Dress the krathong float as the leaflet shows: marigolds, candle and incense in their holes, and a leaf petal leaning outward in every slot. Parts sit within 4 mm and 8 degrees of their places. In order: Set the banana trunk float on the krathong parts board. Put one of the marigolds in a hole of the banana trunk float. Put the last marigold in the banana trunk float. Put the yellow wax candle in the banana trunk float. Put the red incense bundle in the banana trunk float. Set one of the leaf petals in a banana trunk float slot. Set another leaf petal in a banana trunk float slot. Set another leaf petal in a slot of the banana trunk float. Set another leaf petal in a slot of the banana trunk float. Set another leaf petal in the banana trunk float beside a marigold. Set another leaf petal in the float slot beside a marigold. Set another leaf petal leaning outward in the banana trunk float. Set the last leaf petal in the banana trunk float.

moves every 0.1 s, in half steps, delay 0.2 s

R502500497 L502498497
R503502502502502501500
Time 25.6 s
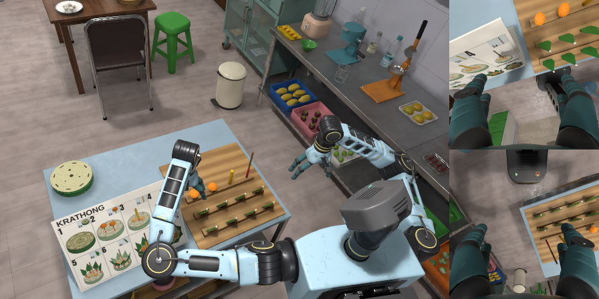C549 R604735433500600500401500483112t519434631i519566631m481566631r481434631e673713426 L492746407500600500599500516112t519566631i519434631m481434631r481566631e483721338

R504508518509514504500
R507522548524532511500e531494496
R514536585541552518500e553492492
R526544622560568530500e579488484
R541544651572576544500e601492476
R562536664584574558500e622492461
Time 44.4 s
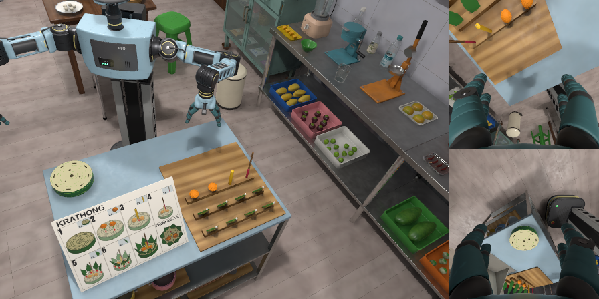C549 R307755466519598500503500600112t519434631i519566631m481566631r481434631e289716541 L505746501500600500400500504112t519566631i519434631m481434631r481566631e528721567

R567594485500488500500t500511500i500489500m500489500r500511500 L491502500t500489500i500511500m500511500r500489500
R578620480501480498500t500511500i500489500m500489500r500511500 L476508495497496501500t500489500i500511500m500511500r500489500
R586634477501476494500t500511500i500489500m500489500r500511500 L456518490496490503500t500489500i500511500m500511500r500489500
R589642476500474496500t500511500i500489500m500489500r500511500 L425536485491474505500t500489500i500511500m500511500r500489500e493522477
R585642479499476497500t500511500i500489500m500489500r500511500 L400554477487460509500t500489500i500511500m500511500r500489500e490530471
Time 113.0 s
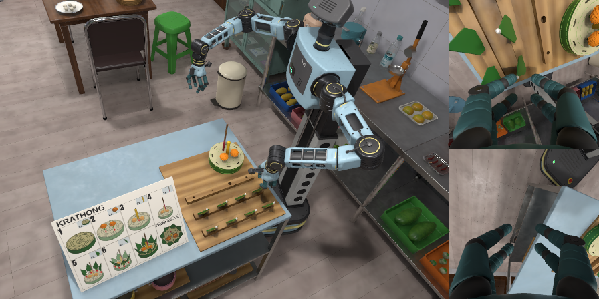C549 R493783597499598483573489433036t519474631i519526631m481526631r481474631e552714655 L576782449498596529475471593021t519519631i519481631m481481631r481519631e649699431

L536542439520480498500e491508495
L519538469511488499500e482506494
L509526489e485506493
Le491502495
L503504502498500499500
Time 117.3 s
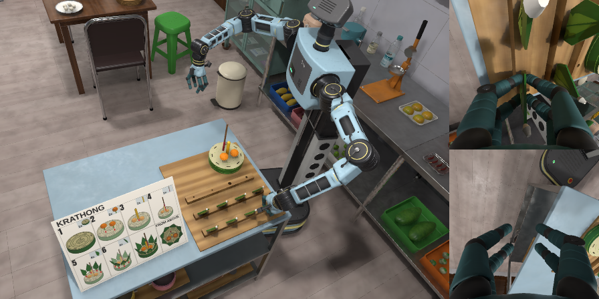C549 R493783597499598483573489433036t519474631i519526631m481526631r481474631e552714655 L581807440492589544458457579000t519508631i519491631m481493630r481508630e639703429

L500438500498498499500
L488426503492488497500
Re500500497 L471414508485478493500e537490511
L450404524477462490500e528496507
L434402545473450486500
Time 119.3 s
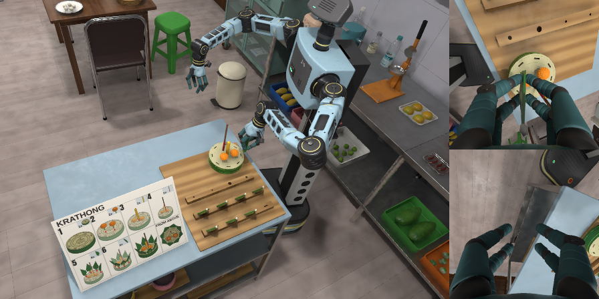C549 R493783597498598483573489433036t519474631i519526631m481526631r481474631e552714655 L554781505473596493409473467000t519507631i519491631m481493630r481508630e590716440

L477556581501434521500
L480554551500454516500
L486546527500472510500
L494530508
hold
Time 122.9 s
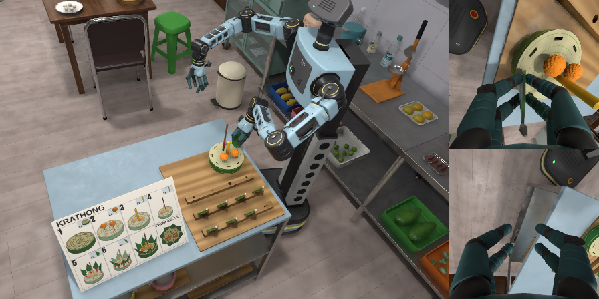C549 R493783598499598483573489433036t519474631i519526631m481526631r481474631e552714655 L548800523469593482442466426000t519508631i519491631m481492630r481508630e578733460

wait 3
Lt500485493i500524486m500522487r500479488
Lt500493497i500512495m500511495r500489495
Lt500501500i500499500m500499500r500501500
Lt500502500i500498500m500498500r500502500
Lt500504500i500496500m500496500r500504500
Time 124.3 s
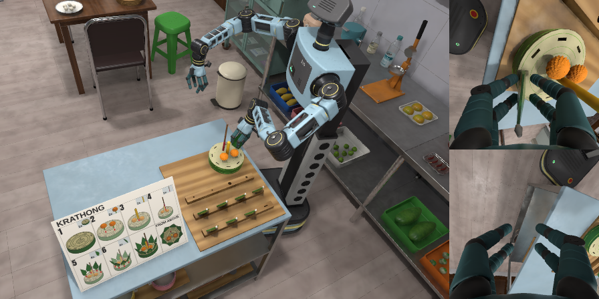C549 R493783598499598483573489433036t519474631i519526631m481526631r481474631e552714655 L548802523469593482442466426019t519518631i519483631m481483631r481517631e579733460

L516448512
L518434516e482480506
L516424512503496500500
L512416504506490499500
L501418476513476500500r500500501
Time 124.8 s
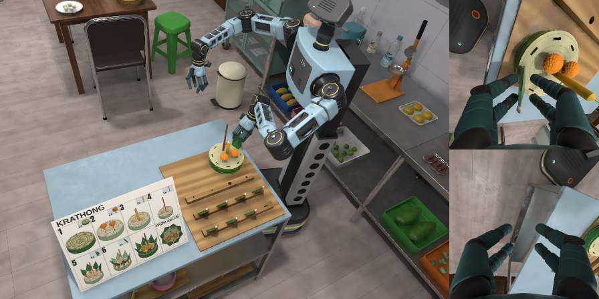C549 R493783598499598483573489433036t519474631i519526631m481526631r481474631e552714655 L550793525469593482442466426018t519517631i519483631m481483631r481517631e577731460

L490430441521462499500
L483450400528450500500
L480468364533442500500
L484484340534438502500
L491496327534440502500
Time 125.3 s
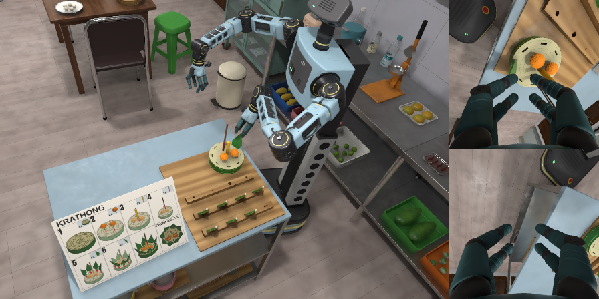C549 R493783598499598482573489433036t519474631i519526631m481526631r481474631e552714655 L549779516472595488459477412018t519517631i519483631m481483631r481517631e587724446

L502502323535444504500
L511502322536448506500
L522502324537452509500
L534500325538458513500
L545504327537460514500
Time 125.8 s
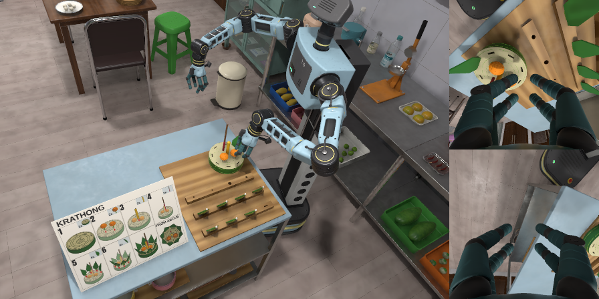C549 R493783597499598483573489433036t519474631i519526631m481526631r481474631e552714655 L548779481473596502499502400018t519517631i519483631m481483631r481517631e622709428

L554508329536462516500e623416518
L560518331533460513500e594442523
L562526335530460511500e568468521
L558536349525462507500
L550542372522468505500
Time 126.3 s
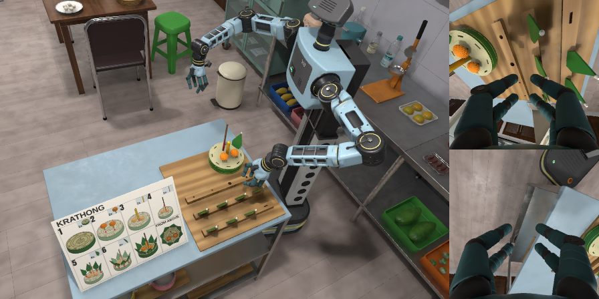C549 R493783597499598483573489433036t519474631i519526631m481526631r481474631e552714655 L558781446462591518525529408018t519517631i519483631m481483631r481517631e647693431

L537544405516474502500
L523542442512482501500
L511532473506490499500
L505518491
hold
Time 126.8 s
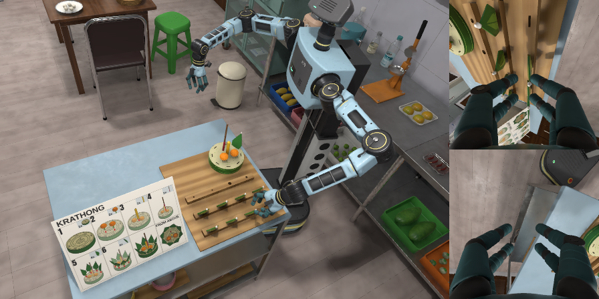C549 R493783597499598483573489433036t519474631i519526631m481526631r481474631e552714655 L566790424455586523542543420018t519517631i519483631m481483631r481517631e648695431

hold
hold
hold
hold
L500498503
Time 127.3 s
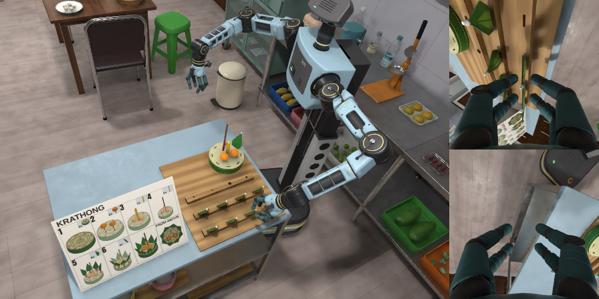C549 R493783597499598483573489433036t519474631i519526631m481526631r481474631e552714655 L567791423455587522543543420018t519517631i519483631m481483631r481517631e647695431

L499498504
hold
hold
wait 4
L498516509t500498499i500503499m500503499r500496498
L492536517t500493498i500510497m500509497r500489496
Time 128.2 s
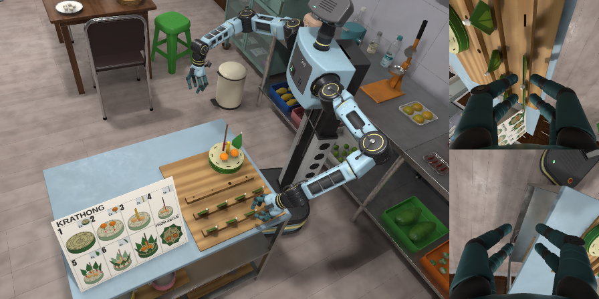C549 R493783597499598483573489433036t519474631i519526631m481526631r481474631e552714655 L566791424455587522543543420018t519517631i519483631m481483631r481517631e647695431

L486558524t500498499i500504499m500503499r500496499
L482570529t500494498i500509497m500509497r500490497
L482566529t500502501i500497502m500498502r500504502
L487556523i500496502m500497502r500505502
L493534515i500494502
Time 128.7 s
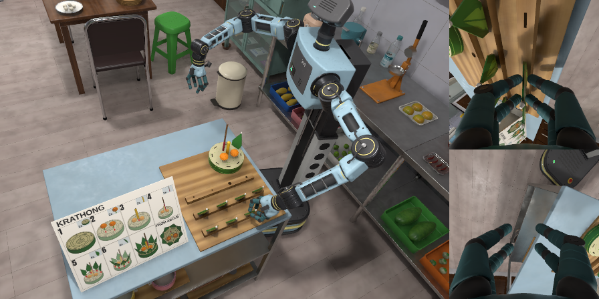C549 R493783597499598483573489433036t519474631i519526631m481526631r481474631e552714655 L563802428455586523542543420005t519511629i519490629m481490629r481508629e640700429

Li500497501
hold
hold
hold
Lt500496500i500506500m500505500r500495500
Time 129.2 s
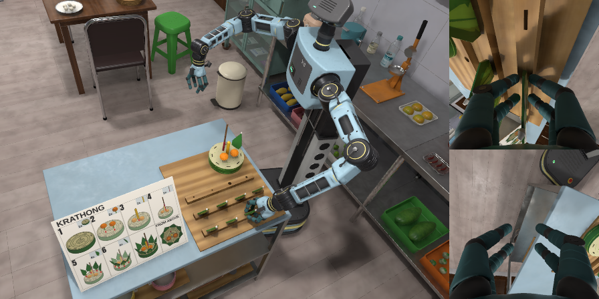C549 R493783597498598483573489433036t519474631i519526631m481526631r481474631e552714655 L562807430455587522543543420013t519514631i519485631m481486631r481514631e637702428

hold
Lt500496500i500506500m500505500r500495500
Lt500496500i500506500m500505500r500495500
Lt500501500i500501499m500501500r500495500
L502500501t500497499i500507497m500506498r500494498
Lt500491495i500516491m500515492r500486492
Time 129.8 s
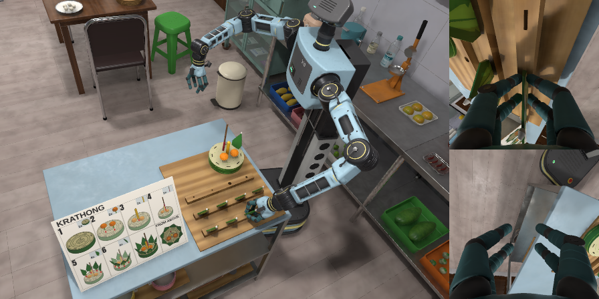C549 R493783597499598483573489433036t519474631i519526631m481526631r481474631e552714655 L562806430455587522543543420004t519511631i519490632m481490632r481509632e637702428

Lt500484492i500524486m500524486r500478486
Lt500484492i500525485m500525485r500476485
Lt500485493m500524486r500477486
Li500524486
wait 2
L503482500
L503466500
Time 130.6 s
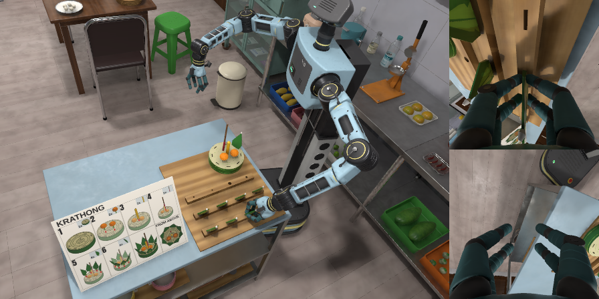C549 R493783597499598483573489433036t519474631i519526631m481526631r481474631e552714655 L562807430455587522543543420001t519509630i519492631m481492630r481507630e637702428

L501450498
L498440499499502502500
L483432502497514500500
L463424504494530498500
L435422518490552497500
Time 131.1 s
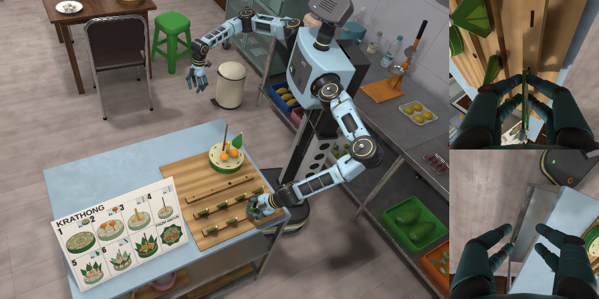C549 R493783597499598483573489433036t519474631i519526631m481526631r481474631e552714655 L562797429455587522541542419001t519509630i519492631m481492630r481507630e642698429

L416424533485568496500
L407440559481582498500
L411458583481588498500
L423480607483590499500
L432494622484588498500
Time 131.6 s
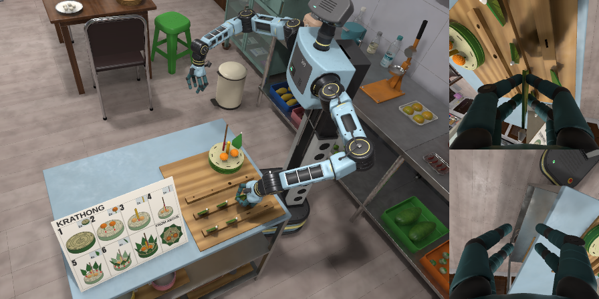C549 R493783597499598483573489433036t519474631i519526631m481526631r481474631e552714655 L546784437471590531499533405000t519509630i519492631m481492630r481507630e632702428

L439506632487584497500e384540515
L441510639492580494500e372538526
L439508638499576489500e358532541
L436504636504574482500
L435504634506574482500
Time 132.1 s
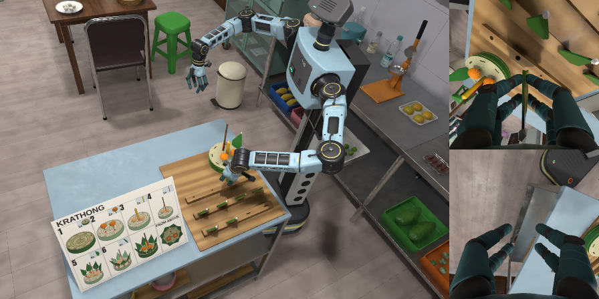C549 R493783597498598483573489433036t519474631i519526631m481526631r481474631e552714655 L532785464495593535446527420000t519509630i519492631m481492630r481507630e608711431

L437508634510576485500
L445518635512576491500
L453526631512574497500
L465532615512566501500
L474536594512554504500
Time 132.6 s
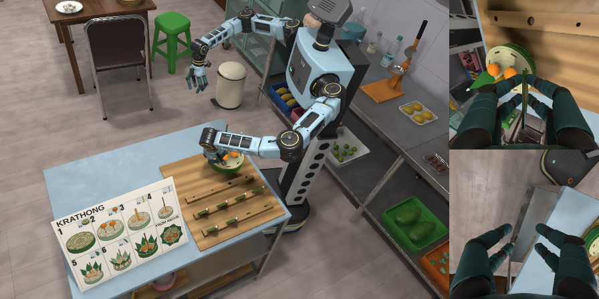C549 R493783597499598483573489433036t519474631i519526631m481526631r481474631e552714655 L520787491524590536416538462000t519509630i519492631m481492630r481507630e578718450

L485536564509536505500
L493534538505522504500
L499524517
hold
hold
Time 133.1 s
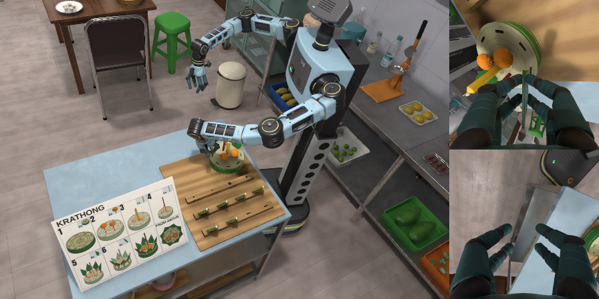C549 R493783598499598483573489433036t519474631i519526631m481526631r481474631e552714655 L516795505533588533409539488000t519509630i519492631m481492630r481507630e569722466

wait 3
L502498497
hold
L504498495
hold
hold
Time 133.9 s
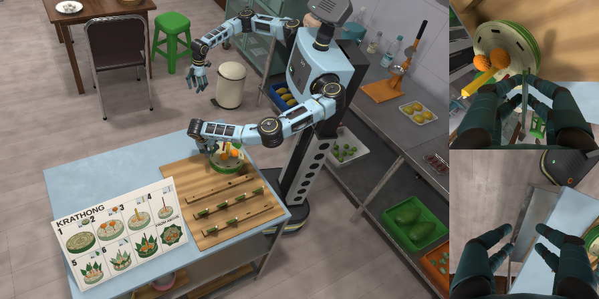C549 R493783598499598483573489433036t519474631i519526631m481526631r481474631e552714655 L516795504532589533408538488000t519509630i519492631m481492630r481507630e569722466

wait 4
L503500500
L502504501
L502508501502502501500
L503510500
L503512500
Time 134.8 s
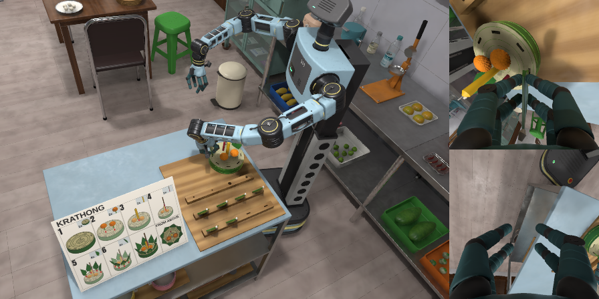C549 R493783598499598483573489433036t519474631i519526631m481526631r481474631e552714655 L516795504532589533408538488000t519509630i519492631m481492630r481507630e569723467

L504514498499500502500
L506514499
L504514498
L503514500
L503514500
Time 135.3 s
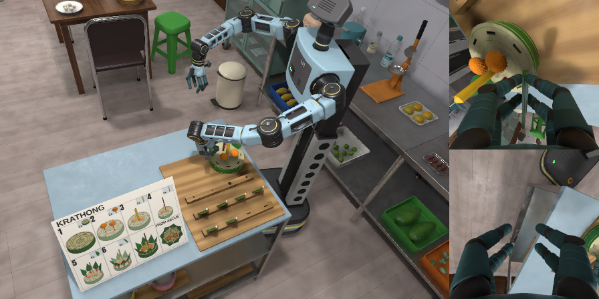C549 R493783598499598483573489433036t519474631i519526631m481526631r481474631e552714655 L516798504532589533408538489000t519509630i519492631m481492630r481507630e569724468

L503514500t499486493
L503514500
hold
hold
hold
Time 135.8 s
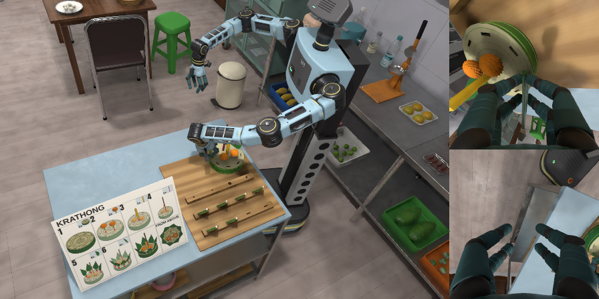C549 R493783598499598483573489433036t519474631i519526631m481526631r481474631e552714655 L516802504532589533408537489001t519509630i519492631m481492630r481507630e568725469

L504500498t500487494i501523487r501478487
Lt500494498i500511495m500512495r500489495
Lt500501500i500499500m500499500r500501500
Lt500502500i500498500m500498500r500502500
Lt500504500i500496500m500496500r500504500
Lt500506500i500493500m500493500r500507500
Lt500507500i500493500m500493500r500508500
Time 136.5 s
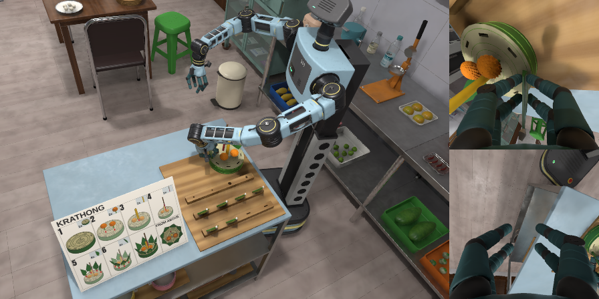C549 R493783598499598483573489433036t519474631i519526631m481526631r481474631e552714655 L516802504532589533408537489005t519511630i519490631m481490631r481510631e568725469

Lt500503501i500495500m500495500r500505500
Li500498500m500498500
L498488499
L492470497
L484450495
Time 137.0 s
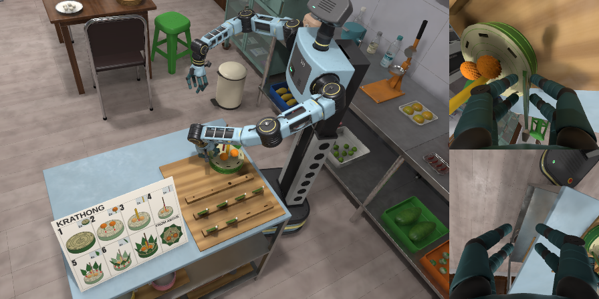C549 R493783598499598483573489433036t519474631i519526631m481526631r481474631e552714655 L516802504532589533408537489018t519517631i519483631m481483631r481517631e568725469

L476432491500498500500
L474424485500492500500
L474422475497482500500
L483434454493462499500
L493448431488440499500
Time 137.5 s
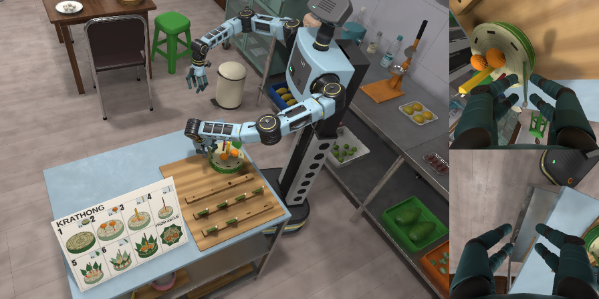C549 R493783598499598483573489433036t519474631i519526631m481526631r481474631e552714655 L511791503531589534408537486017t519517631i519483631m481483631r481517631e567720468

L515472407486424499500
L538492387486414499500
L560504376487412500500
L570508372489412501500
L572504371492412501500
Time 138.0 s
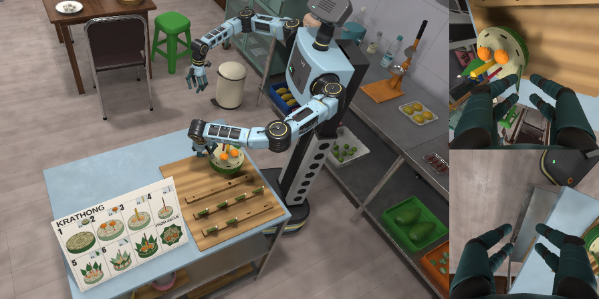C549 R493783598499598482573489433036t519474631i519526631m481526631r481474631e552714655 L512783486515592536425534443017t519517631i519483631m481483631r481517631e580715448

L569498374496410502500
L565492373502408501500
L561488375507406501500
L558494375513406500500
L552500376516408500500
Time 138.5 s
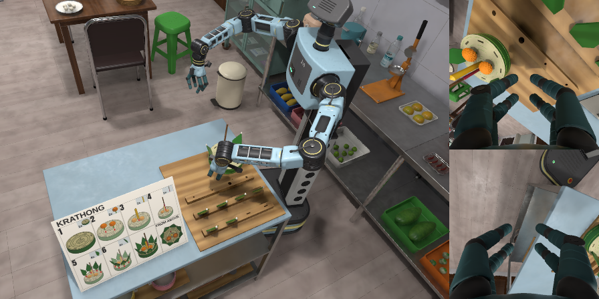C549 R493783597499598483573489433036t519474631i519526631m481526631r481474631e552714655 L525784459490594533475530408017t519517631i519483631m481483631r481517631e607711431

L546514384517416498500
L539526399518428496500
L528538425515446497500
L516542454510464497500
L507534478504480498500
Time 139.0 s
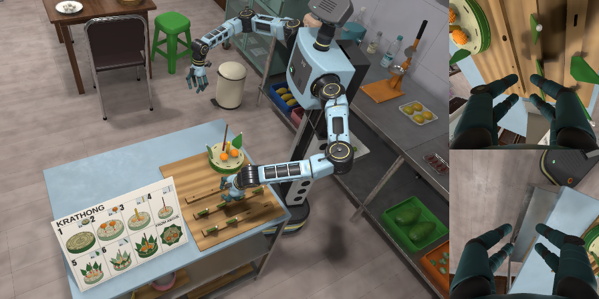C549 R493783597499598483573489433036t519474631i519526631m481526631r481474631e552714655 L535786435471590532532541414017t519517631i519483631m481483631r481517631e622708428

hold
hold
hold
hold
hold
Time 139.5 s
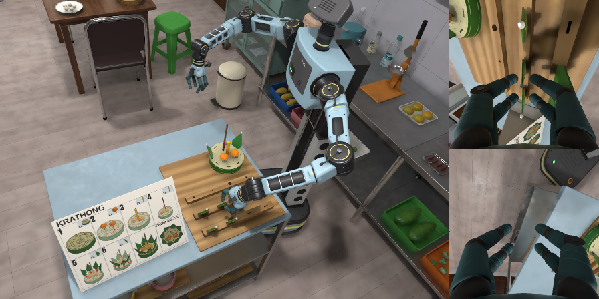C549 R493783597499598483573489433036t519474631i519526631m481526631r481474631e552714655 L536791431468589531543543420017t519517631i519483631m481483631r481517631e622709428

hold
L499498504
hold
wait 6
L498516509t500497499i500503499m500503499r500497499
L494536518t500493498i500509497m500509497r500491497
